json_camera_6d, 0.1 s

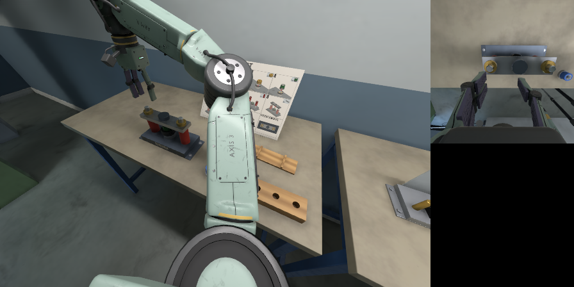R -255 -181 520, 0 70 71, 89 33 -32, 62. Base. Head 10 46. Camera 471, 0 -70 -72
{"arm": {"position": [-0.255, -0.181, 0.520], "rotation": [0.454, -0.634, 0.626, 0.891, 0.326, -0.316], "gripper": 0.062}, "base": [0.000, 0.000, 0.000], "head": [0.171, 0.799]}

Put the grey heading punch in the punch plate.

{"arm": {"position": [-0.293, -0.189, 0.527], "rotation": [0.453, -0.639, 0.621, 0.891, 0.326, -0.314], "gripper": 0.062}, "base": [0.000, 0.000, 0.000], "head": [0.172, 0.799]}
